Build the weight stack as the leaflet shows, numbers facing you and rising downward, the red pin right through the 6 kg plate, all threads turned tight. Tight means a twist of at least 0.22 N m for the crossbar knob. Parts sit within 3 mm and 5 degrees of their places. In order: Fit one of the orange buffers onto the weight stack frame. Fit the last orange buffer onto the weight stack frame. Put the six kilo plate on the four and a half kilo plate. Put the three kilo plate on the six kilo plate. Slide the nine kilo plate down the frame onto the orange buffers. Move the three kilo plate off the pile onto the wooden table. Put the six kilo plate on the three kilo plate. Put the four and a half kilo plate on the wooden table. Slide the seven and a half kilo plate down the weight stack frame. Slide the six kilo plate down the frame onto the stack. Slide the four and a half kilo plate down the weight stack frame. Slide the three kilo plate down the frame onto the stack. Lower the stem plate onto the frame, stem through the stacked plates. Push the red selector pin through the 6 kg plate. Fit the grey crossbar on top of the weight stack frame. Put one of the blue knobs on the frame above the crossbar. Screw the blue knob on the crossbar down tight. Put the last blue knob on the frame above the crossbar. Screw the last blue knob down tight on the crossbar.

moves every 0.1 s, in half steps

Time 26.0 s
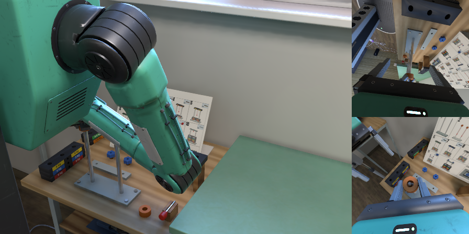C529 R418667536480571567596500528040e499644440 L388668546557577470548499588110e304630486

R497496505
R496498502
R496498499
R498498499
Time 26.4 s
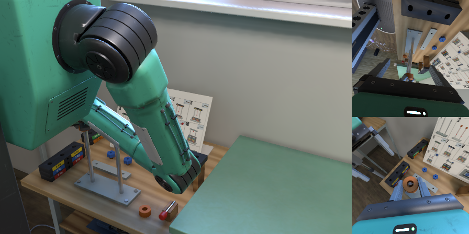C529 R418667536481571568596500528040e498644440 L389668546557577469548499588110e304630486

R502498501
R502500501
R502502501
hold
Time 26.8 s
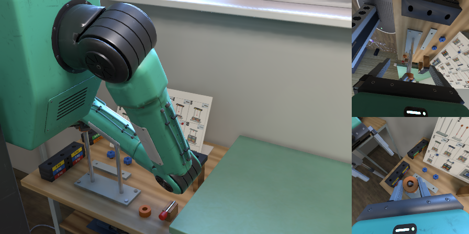C529 R418667536480571568596500528040e498644439 L388668546557577470548499588110e304630486

hold
hold
R501520503
R501546503e493506485
R501570503e489510480
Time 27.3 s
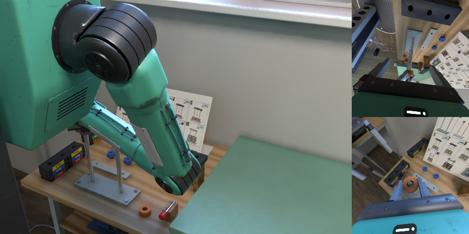C529 R418672535480571568596500528040e498644438 L389668546557577470548499588110e304630486

R501586503e488508482
R499596504e486508485
R499602504e482508488
R499602504e477508491
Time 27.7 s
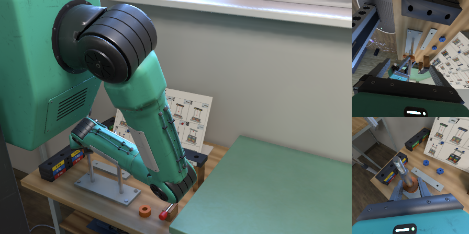C529 R418693535480571568596500528040e495646434 L389668546557577470548499588110e304631486

R499600504e472506495
R499596504
R499586504
R499568504
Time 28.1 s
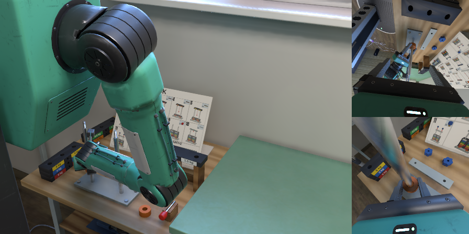C529 R418712535480571568596500528040e488648432 L389668546557577470548499588110e304630486

R499546504
R498534506
R498528506
R500526507
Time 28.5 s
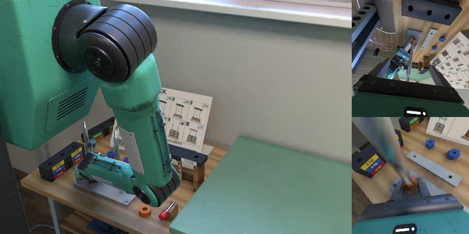C529 R418723535480571568596500528040e484648433 L389668546557577470548499588110e304630486

R500524507502500501522
R500512507
hold
hold
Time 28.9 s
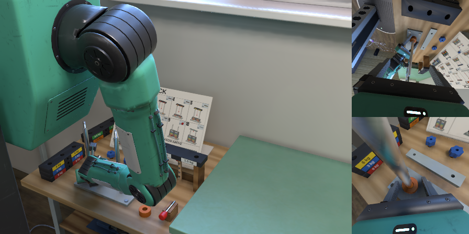C529 R418726536480570568596500528062e483648434 L389669546557577470548499588110e305630486

R499500497
R504486481
R509470462
R512462457
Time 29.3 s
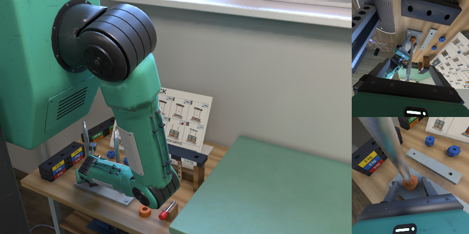C529 R419724532480571568596500528062e486649430 L388669546557576469548499588110e304630486

R510468464e527502465
R506480477
hold
hold
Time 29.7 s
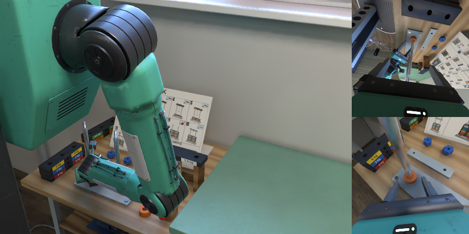C529 R420719527480570568596500528062e490649425 L389668546557577470548499588110e304630486

hold
R509508472498512499500
R520514443497524501500
R535506424497534501500
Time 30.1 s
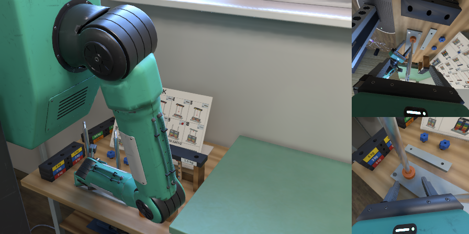C529 R422721522486571568598500520062e487650418 L389669546557576469548499588110e304630486

R554492425500538500500
R572478431500538500500
R587468436500538500500
R596462442501538498500
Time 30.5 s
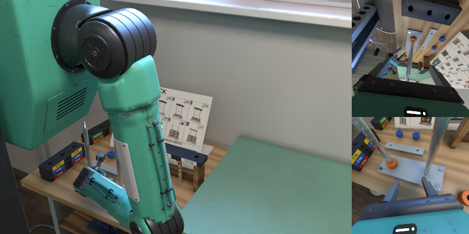C529 R434718509503572569600500496062e488650399 L388668546557577470548499588110e304630486

R599462447501536498500
R602466454503534499500e519484433
R606476462503530499500e524484444
R606494473501524498500
